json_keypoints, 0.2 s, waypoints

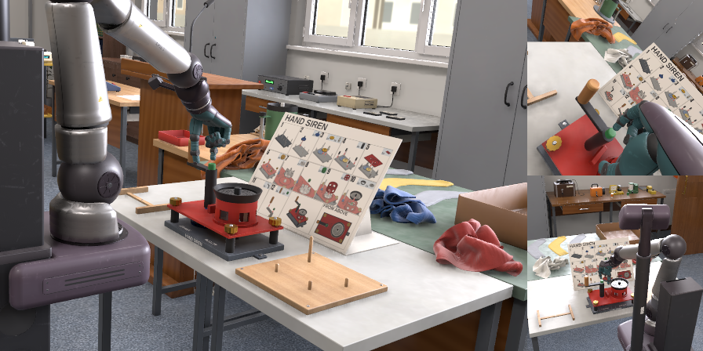R 409 157 177, 1 0 -100, 93 36 1, 32, tips 15 15 124, 16 81 127, 6 43 74, -10 40 66, -21 39 59. Base. Camera -405 -1067 489, 61 75 -23, 78 -61 8
{"arm": {"points": [408.5, 156.2, 297.3, 385.1, 147.2, 177.1, 433.6, 165.9, 177.5], "thumb": [15.4, 15.2, 124.4], "index": [15.7, 81.1, 126.6], "middle": [5.7, 43.3, 74.1], "ring": [-10.0, 39.9, 65.8], "little": [-21.4, 39.4, 59.5]}, "base": [0.0, 0.0, 0.000]}

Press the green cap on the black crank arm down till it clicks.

{"arm": {"points": [426.5, 186.0, 321.9, 402.3, 176.0, 202.0, 449.2, 196.5, 201.8], "thumb": [15.5, 15.3, 124.4], "index": [15.7, 79.1, 125.6], "middle": [5.7, 43.3, 74.2], "ring": [-10.0, 39.9, 65.4], "little": [-21.4, 39.5, 59.6]}, "base": [0.0, 0.1, 0.000]}
